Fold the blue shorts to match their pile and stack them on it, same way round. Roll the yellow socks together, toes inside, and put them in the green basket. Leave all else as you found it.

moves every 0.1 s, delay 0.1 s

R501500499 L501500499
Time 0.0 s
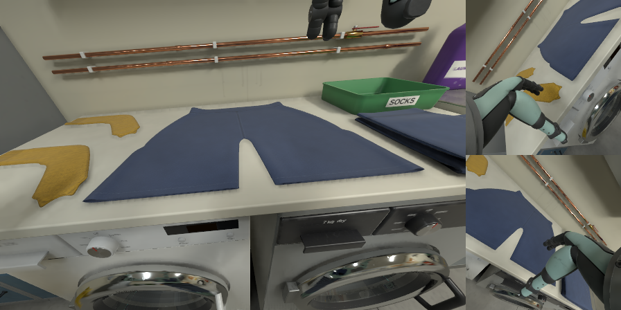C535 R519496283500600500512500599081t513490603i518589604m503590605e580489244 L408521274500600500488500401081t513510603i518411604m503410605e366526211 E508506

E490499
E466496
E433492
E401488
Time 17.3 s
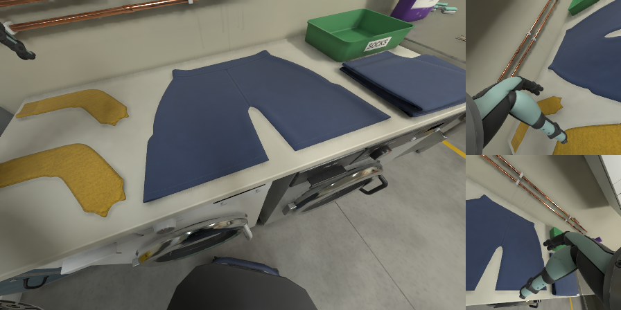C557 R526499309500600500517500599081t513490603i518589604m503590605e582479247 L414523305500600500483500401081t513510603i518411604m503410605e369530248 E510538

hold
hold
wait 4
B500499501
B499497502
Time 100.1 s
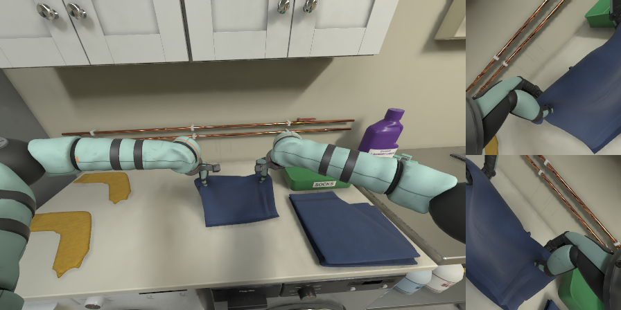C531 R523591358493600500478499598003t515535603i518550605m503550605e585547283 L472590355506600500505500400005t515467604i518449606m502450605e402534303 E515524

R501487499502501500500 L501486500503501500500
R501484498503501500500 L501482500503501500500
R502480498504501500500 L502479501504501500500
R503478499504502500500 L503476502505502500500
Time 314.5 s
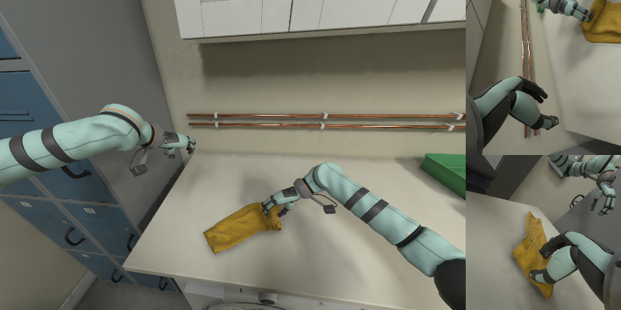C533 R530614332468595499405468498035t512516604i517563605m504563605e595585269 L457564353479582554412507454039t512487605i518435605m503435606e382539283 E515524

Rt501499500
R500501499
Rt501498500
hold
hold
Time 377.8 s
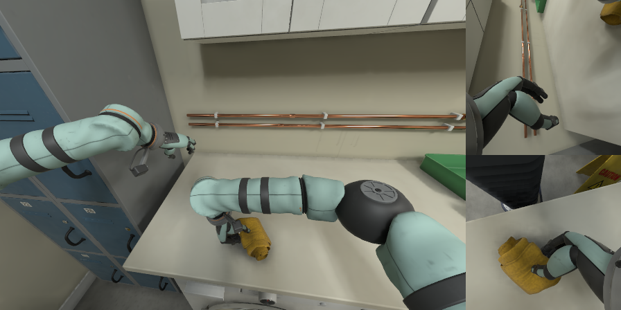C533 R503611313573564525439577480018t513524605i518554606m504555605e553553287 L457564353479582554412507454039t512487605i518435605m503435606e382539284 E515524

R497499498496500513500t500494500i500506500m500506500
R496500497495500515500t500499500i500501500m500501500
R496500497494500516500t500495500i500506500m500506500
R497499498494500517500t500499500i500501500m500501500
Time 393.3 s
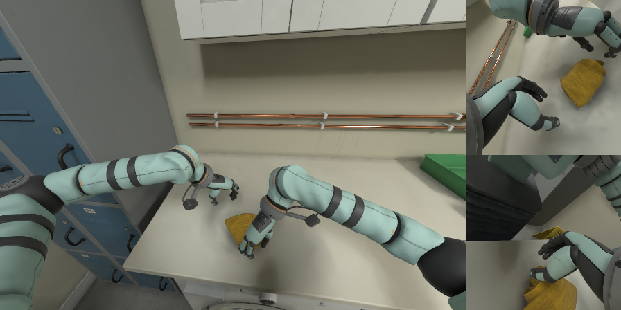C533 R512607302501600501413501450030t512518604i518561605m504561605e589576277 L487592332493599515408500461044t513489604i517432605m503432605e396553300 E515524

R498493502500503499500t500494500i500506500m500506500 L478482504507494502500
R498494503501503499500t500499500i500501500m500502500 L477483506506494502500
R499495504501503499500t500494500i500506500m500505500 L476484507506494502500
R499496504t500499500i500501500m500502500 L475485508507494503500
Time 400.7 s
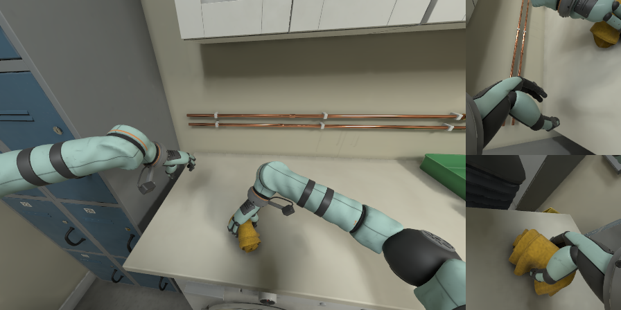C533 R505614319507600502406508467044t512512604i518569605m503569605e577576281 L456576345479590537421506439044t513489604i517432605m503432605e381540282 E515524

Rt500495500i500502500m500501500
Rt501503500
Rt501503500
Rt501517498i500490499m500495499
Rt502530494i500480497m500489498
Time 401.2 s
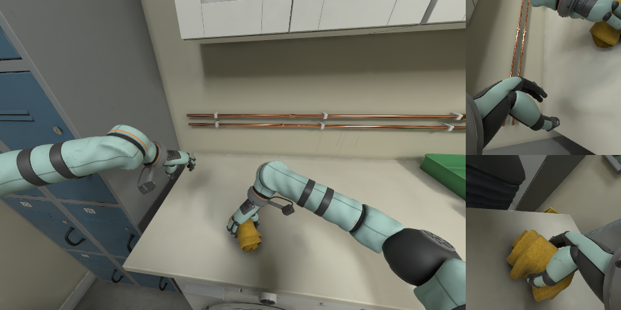C533 R505614319507600502406507467049t513509604i518571605m503570605e577576281 L456576345479590537421506439044t513489604i517432605m503432605e381540282 E515524

Rt503539488i499473494m501485497
Rt503531488i499478494m501485497
Rt502517494i499485496m500490499
Rt501512496i500488497m500493499
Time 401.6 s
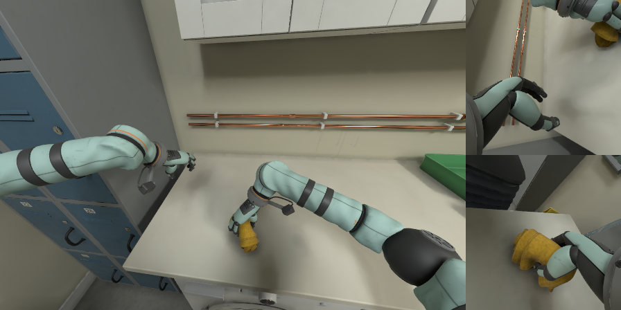C533 R505614319507600502406507467015t514530601i517557604m504558603e577576281 L456576345479590537421506439044t513489604i517432605m503432605e381540282 E515524

Rt500502500i501495499m500498500
Rt499491502i501503501m500503501
Rt499488502i501505501m500505501
Rt499489502i500506501
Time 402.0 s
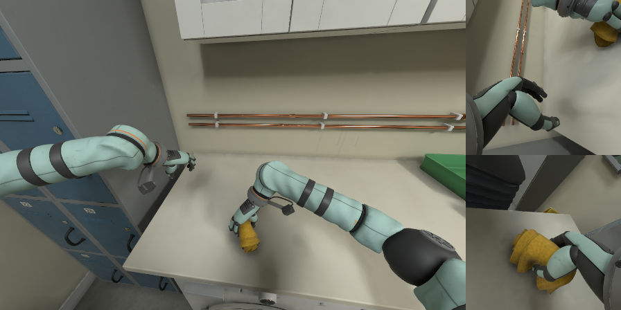C533 R505614319507600502406508467026t513521604i518560605m504561605e577576281 L456576345479590537421506439044t513489604i517432605m503432605e381540282 E515524

Rt500492501m500503501
Rt500495500
Rt500500499i500499500m500499500
Rt500505500
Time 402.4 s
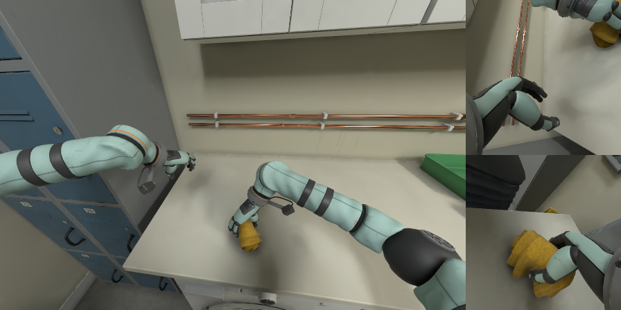C533 R505614319507600502406507467037t513514605i518563606m503563606e577576281 L456576345479590537421506439044t513489604i517432605m503432605e381540282 E515524

Rt501519497i500490498m500494498
Rt503531491i499482495m500491497
Rt504537484i499476492m500487496
Rt503525489i499483494m500490497
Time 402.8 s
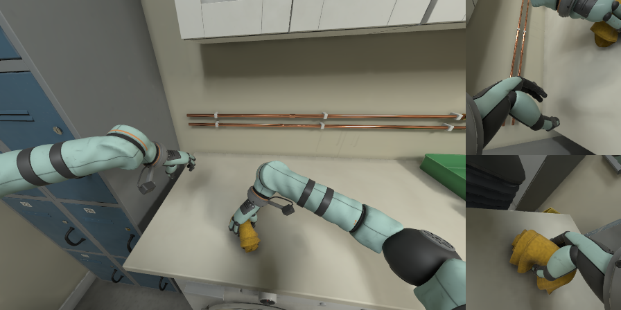C533 R505614319507600502406507467015t513529602i517556604m503558604e577576281 L456576345479590537421506439044t513489604i517432605m503432605e381540282 E515524

Rt501515495i500488497m500494499
Rt501509498i500492499m500497500
Rt500506499i500494499
Rt500504499i500495499
Rt500503499i500496499m500497500
Rt500502500i500497500m500498500
Rt500501500i500498500
hold
Rt500502500i500498500m500499500
Ri500499500
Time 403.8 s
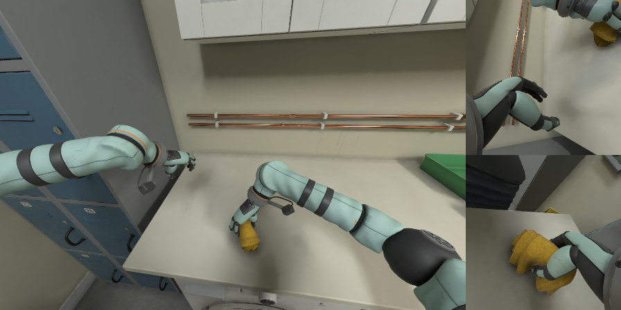C533 R505614319507600502406508467021t513524605i517557606m503557605e577576281 L456576345479590537421506439044t513489604i517432605m503432605e381540282 E515524

R501496499501500501500t500502500
R501489499500501501500
R502483498500503501500
R502478498500504502500
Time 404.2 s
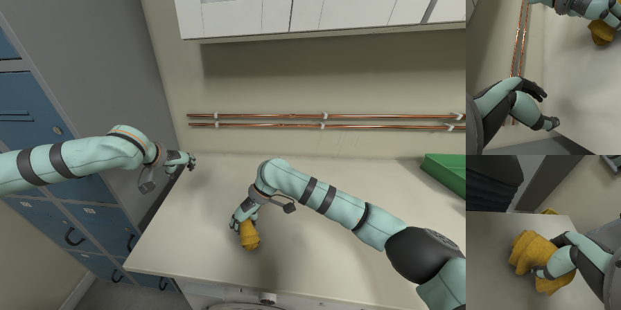C533 R506610318506600502405506469022t513523605i517557606m503558606e579574281 L456576345479590537421506439044t513489604i517432605m503432605e381540282 E515524

R504478499500506502500
R507481499500510501500
R510482499500513501500
R514482500500514502500
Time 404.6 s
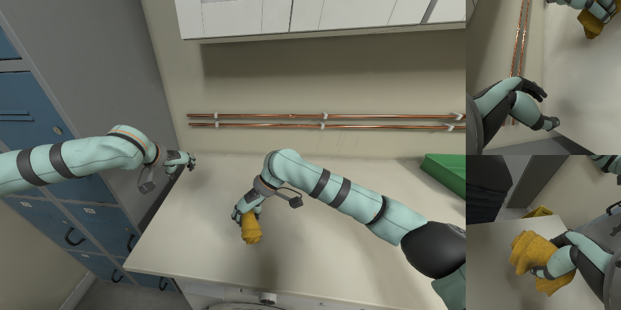C533 R509601319504600502402505483022t513523605i518557606m503558606e585570280 L456576345479590537421506439044t513489604i517432605m503432605e381540282 E515524

R519483501500515502500e521497491
R523485503500516502500e523497489
R526487503500517502500
R529488504500517502500
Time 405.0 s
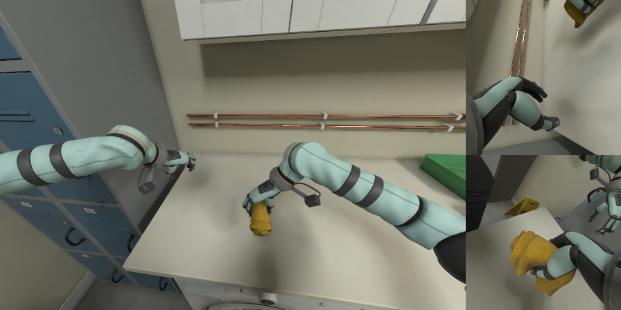C533 R518594320501600501400501508022t512523605i518557606m503558606e595568275 L456576346479590537421506439044t513489604i517432605m503432605e381540282 E515524

R531489504500516502500
R532489504500516502500
R532491504500517501500
R532492504501517501500
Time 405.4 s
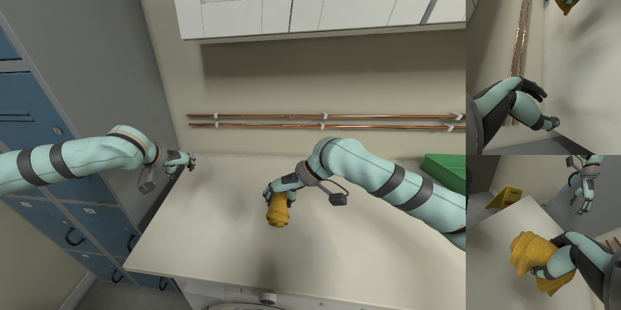C533 R534589323499600502407498537022t512523605i518557606m503558606e606565268 L456576346479590537421506439044t513489604i517432605m503432605e381540282 E515524

R531492503501516502500
R529493502500516502500
R527494501500516501500
R527493501501517500500
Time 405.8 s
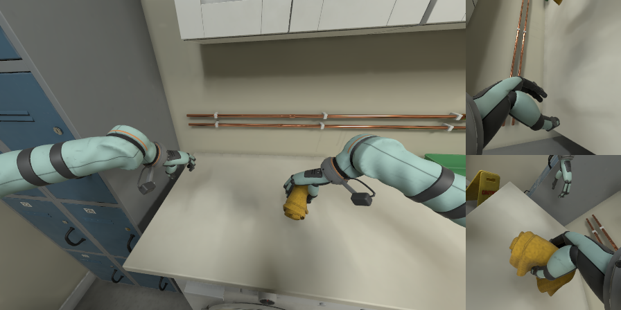C533 R545586324497600503417496556022t512523605i518557606m503558606e615562260 L456576346479590537421506439044t513489604i517432605m503432605e381540282 E515524

R526493501501517500500
R526494501501516501500
R526495500501516501500
R526494500501517500500
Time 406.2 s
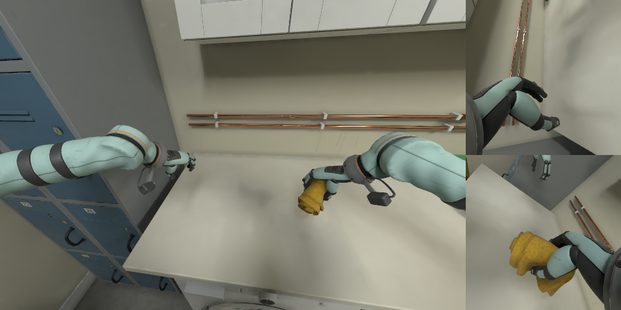C533 R557583325497600505435494575022t512523605i518557606m503558606e621558252 L456576346479590537421506439044t513489604i517432605m503432605e381540282 E515524

R526494500501517500500
R526495500501517500500
R526495500501516500500
R526496500501516500500
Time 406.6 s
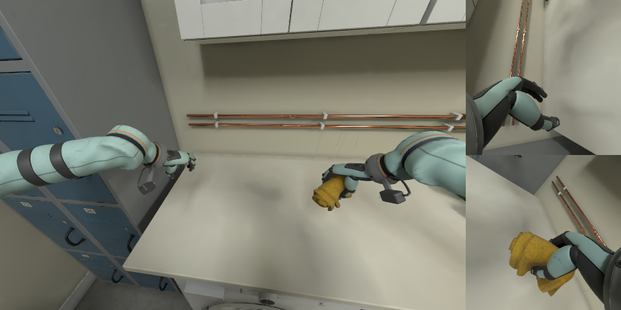C533 R569581325498600507456493590022t512523605i518557606m503558606e625555245 L456576346479590537421506439044t513489604i517432605m503432605e381540282 E515524

R526496500501517500500
R526497499501517501500
R524498499501515500500
R521498499501513500500
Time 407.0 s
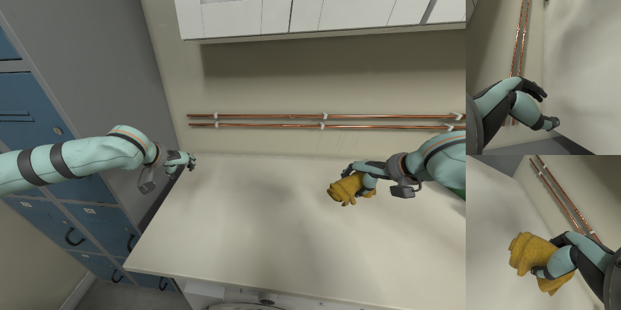C533 R581579325499600509480491598022t512523605i518557606m503558606e627552239 L456576346479590537421506439044t513489604i517432605m503432605e381540282 E515524

R518498499501511500500
R516499498501510500500
R513500498501508500500
R509500499501506500500
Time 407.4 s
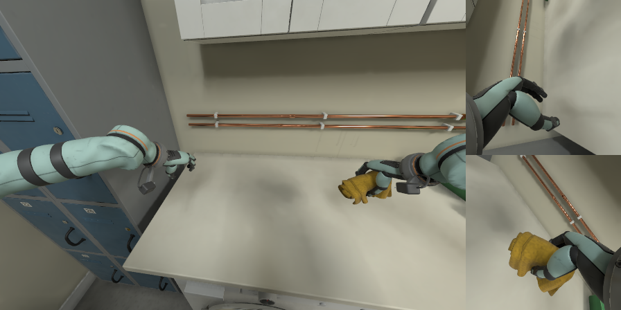C533 R588579325500599511496489599022t512523605i518557606m503558606e628550236 L456576346479590537421506439044t513489604i517432605m503432605e381540283 E515524

R506500499500504500500
R502500499500502500500
hold
hold
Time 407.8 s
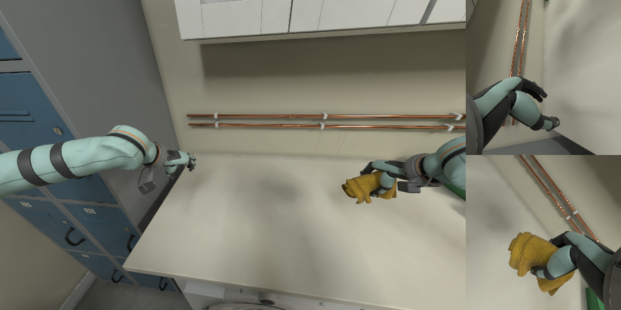C533 R589579325500599511499489599022t512523605i518557606m503558606e629550235 L456576346479590537421506439044t513489604i517432605m503432605e381540282 E515524

hold
hold
hold
R499499499
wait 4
E497500
E479500
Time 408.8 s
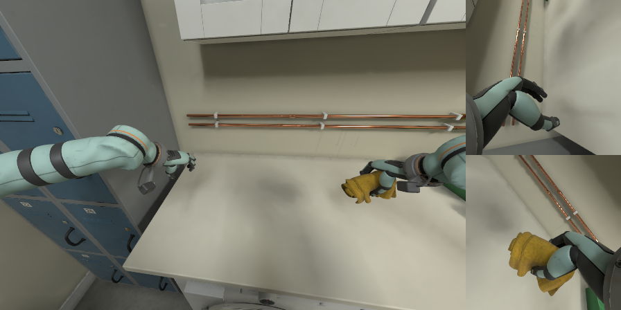C533 R589579326500599511499489599022t512523605i518557606m503558606e629550236 L456576345478590537421506439044t513489604i517432605m503432605e381540282 E515524

E449500
E415500
E387500
E369500
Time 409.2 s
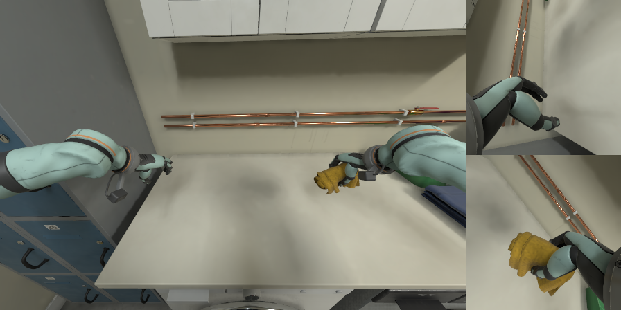C534 R563579344498599510475489596022t512523605i518557606m503558606e623550266 L429576332470590531437506422044t513489604i517432605m503432605e371540252 E501524

R500500499 E365500
E375500
E398500
E432500
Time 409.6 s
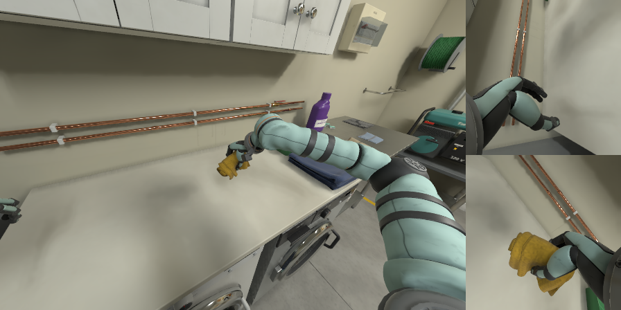C532 R490579359493599508427489568022t512523605i518557606m503558606e582550325 L383577277458590510489506401044t513489604i517432605m503432605e377540179 E468524

hold
hold
hold
hold
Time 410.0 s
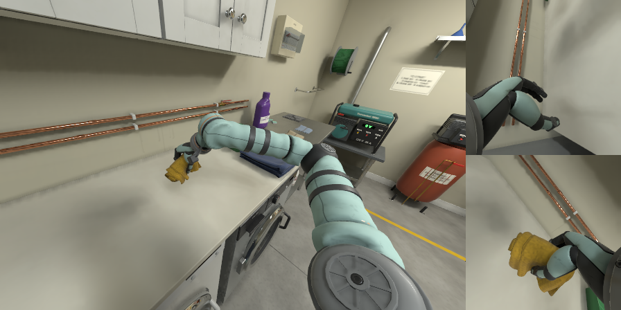C531 R467580355491599506417489554022t512523605i518557606m503558606e564551338 L376577256457590503506506400044t513489604i517432605m503432605e387541159 E458524

hold
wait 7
B500496500
B500489501
B501482502
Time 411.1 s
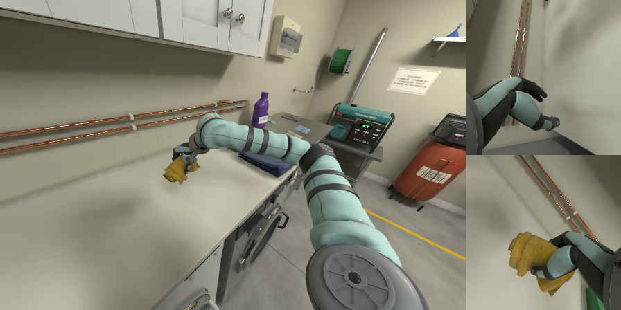C531 R467579356492599506417489554022t512523605i518557606m503558606e565551340 L376578256457590503506506400044t513489604i517432605m503432605e389541160 E458524

B501475503
B501469504
B501463504
B501457504
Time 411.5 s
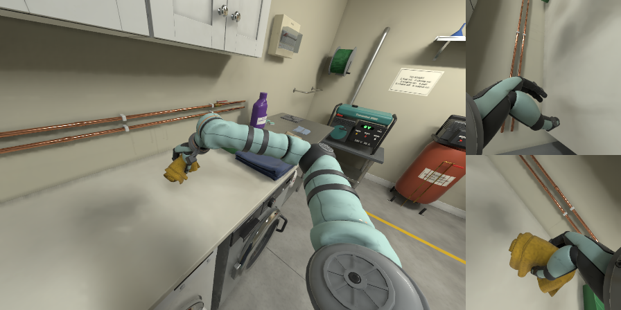C531 R467579355492599506417489554022t512523605i518557606m503558606e564551339 L376577256457590503506506400044t513489604i517432605m503432605e387541159 E458524

B501452505
B502447506
B502442507
B502438507
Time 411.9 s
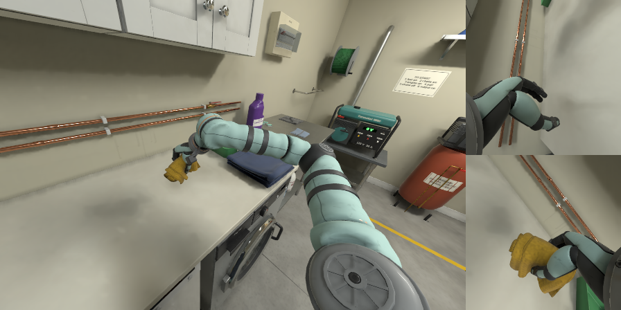C531 R467579356491599506417489554022t512523605i518557606m503558606e566551341 L376577256457590503506506400044t513489604i517432605m503432605e390541161 E458524

B502435507
B502434507
B502432507
B502430507
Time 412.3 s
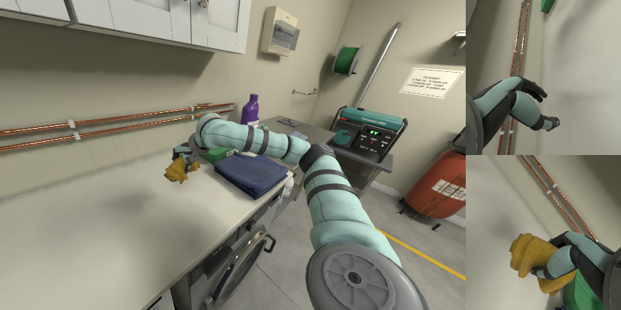C531 R466580355491599506417489554022t512523605i518557606m503558606e566551341 L376577256457590503506506400044t513489604i517432605m503432605e390541161 E458524

B502430508
B502431508
B502431507
B502433507
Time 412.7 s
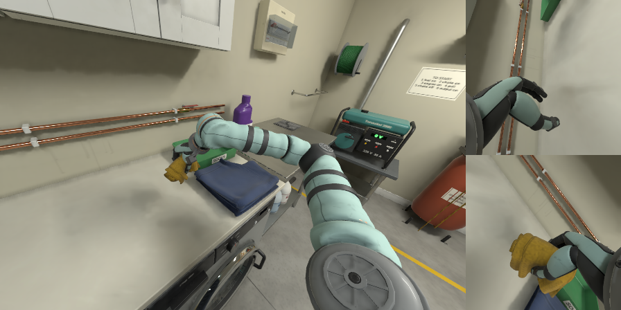C531 R466580355491599506417489554022t512523605i518557606m503558606e566551341 L376577256457590503506506400044t513489604i517432605m503432605e390541161 E458524

B502436507
B502439507
B502442507
B502447506
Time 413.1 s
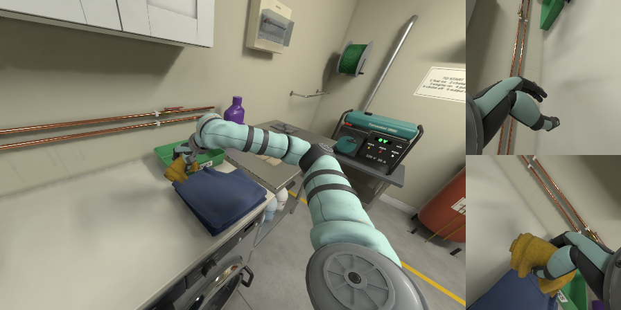C531 R466580355491599506417489554022t512523605i518557606m503558606e565551340 L376577256457590503506506400044t513489604i517432605m503432605e389541160 E458524

B501452505
B501457504
B501463504
B501470504
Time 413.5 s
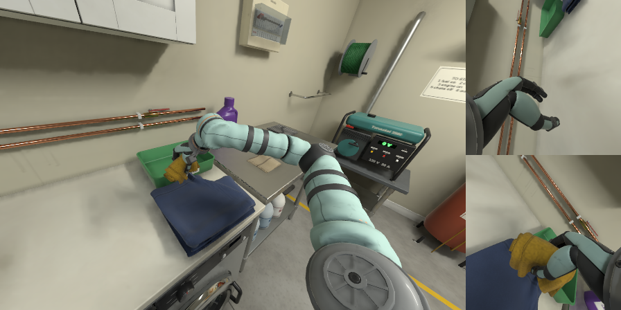C531 R466580355491599506417489554022t512523605i518557606m503558606e564551339 L376577256457590503506506400044t513489604i517432605m503432605e388541159 E458524

B501476503
B501483502
B500490501
hold
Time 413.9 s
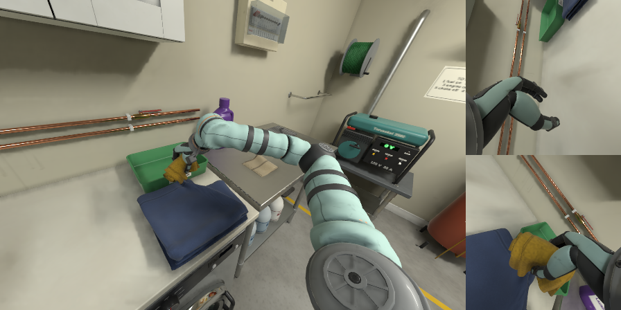C531 R466580355491599506417489554022t512523605i518557606m503558606e563551338 L376577256457590503506506400044t513489604i517432605m503432605e387541158 E458524

hold
hold
hold
hold
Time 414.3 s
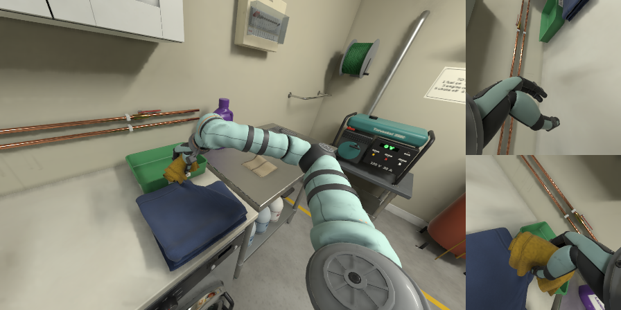C531 R467579355491599506417489554022t512523605i518557606m503558606e563551339 L376577256457590503506506400044t513489604i517432605m503432605e387541159 E458524

hold
hold
hold
hold
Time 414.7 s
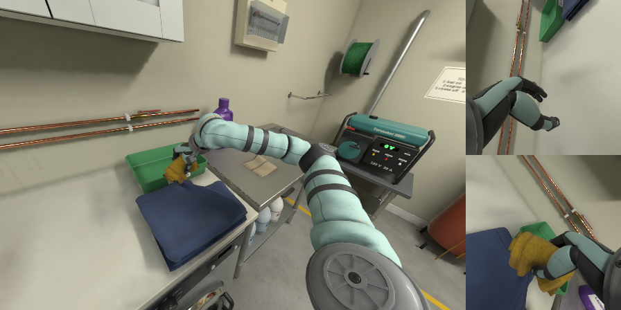C531 R467580355491599506417489554022t512523605i518557606m503558606e563551338 L376577256457590503506506400044t513489604i517432605m503432605e387541158 E458524

hold
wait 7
R498500503
R495500506
R494500509500501500500
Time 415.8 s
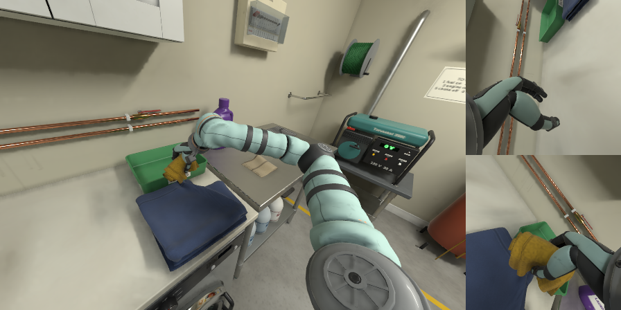C531 R465580357491599506417489554022t512523605i518557606m503558606e562551339 L376577256457590503506506400044t513489604i517432605m503432605e387541158 E458524

R492500511
R490500513500501500500
R489501515500502500500
R488501518
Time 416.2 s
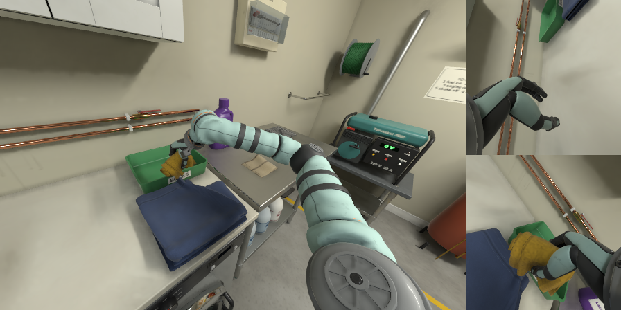C531 R460580364492600506418490556022t512523605i518557606m503558606e556553340 L376577256457590503506506400044t513489604i517432605m503432605e387541158 E458524

R487501519500502500500
R486501520500502500500
R484501521501502500500
R484502522501502500500
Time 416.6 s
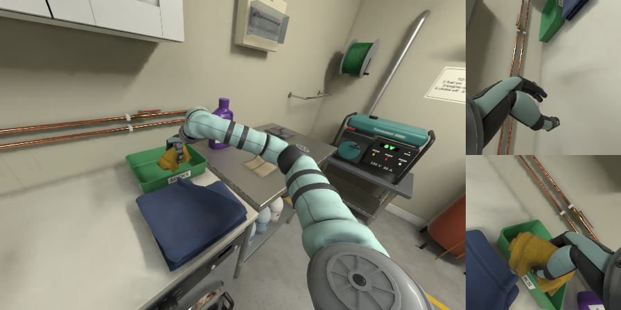C531 R453581374493600505419491558022t512523605i518557606m503558606e547555341 L376577256457590503506506400044t513489604i517432605m503432605e387541158 E458524

R485503521500502500500
R486502520500502500500
R486503520501503500500
R486504520501503500500
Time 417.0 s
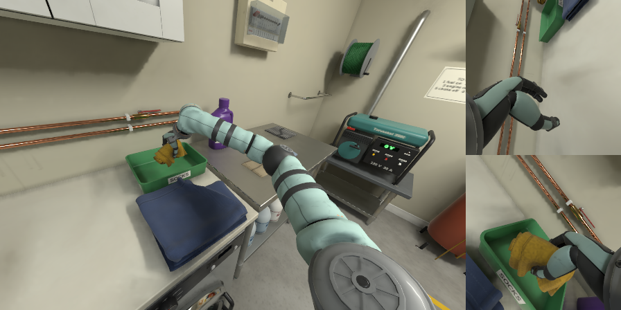C531 R446582383494600505421492561022t512523605i518557606m503558606e536556341 L376577256457590503506506400044t513489604i517432605m503432605e387541158 E458524

R486507520500503500500
R486511521500503500500
R486517521501503500500
R487521519501503500500
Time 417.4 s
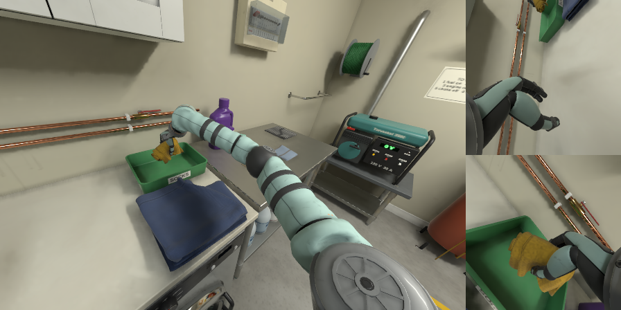C531 R441587392494600504423493564022t512523605i518557606m503558606e524558338 L376577256457590503506506400044t513489604i517432605m503432605e387541158 E458524

R489523515501503500500
R493524509501503500500
R497524505
R500523502
